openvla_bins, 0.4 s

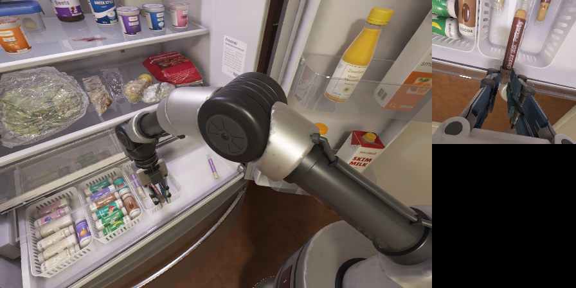R -182 177 645, 9 81 58, 79 -41 45, 18. Camera 706, 4 -70 -71

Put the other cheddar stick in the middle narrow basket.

150 117 145 128 127 127 26
